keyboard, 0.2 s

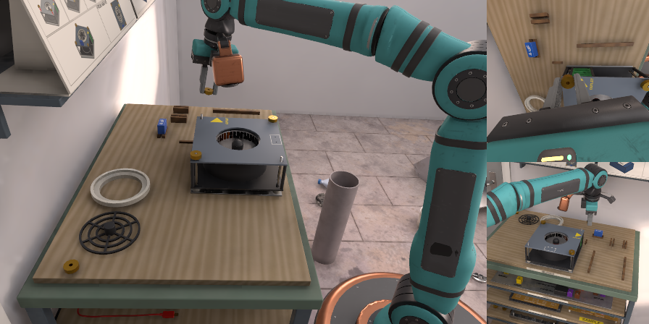R -68 380 901, -14 99 0, 97 14 22, 24. Camera 560, 4 56 83, 100 -7 0

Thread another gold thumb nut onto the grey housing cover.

> a9 f8 s18 i1 q7 l4 x6
